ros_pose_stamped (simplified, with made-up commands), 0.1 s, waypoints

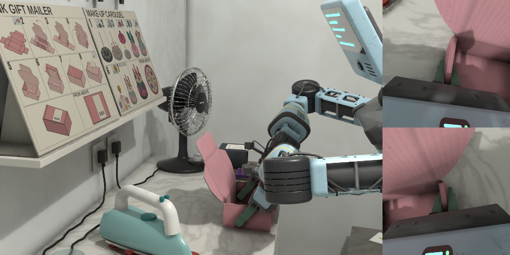R 546 -156 33, 60 -3 -80, -5 -100 0, 9. L 527 45 25, 61 -3 -79, -5 -100 0, 9. Base. Camera 388 1389 558, 20 -96 -20, -98 -21 1
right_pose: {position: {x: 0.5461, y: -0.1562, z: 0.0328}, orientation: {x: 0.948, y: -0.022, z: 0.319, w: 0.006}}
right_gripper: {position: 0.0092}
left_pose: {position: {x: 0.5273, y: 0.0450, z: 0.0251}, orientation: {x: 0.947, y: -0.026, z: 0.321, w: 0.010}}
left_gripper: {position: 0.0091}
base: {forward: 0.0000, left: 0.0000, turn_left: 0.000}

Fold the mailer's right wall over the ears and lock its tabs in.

right_pose: {position: {x: 0.5884, y: -0.1717, z: 0.0324}, orientation: {x: 0.949, y: -0.033, z: 0.315, w: 0.010}}
right_gripper: {position: 0.0074}
left_pose: {position: {x: 0.5629, y: 0.0272, z: 0.0250}, orientation: {x: 0.946, y: -0.014, z: 0.325, w: 0.005}}
left_gripper: {position: 0.0043}
base: {forward: 0.0006, left: 0.0000, turn_left: 0.000}
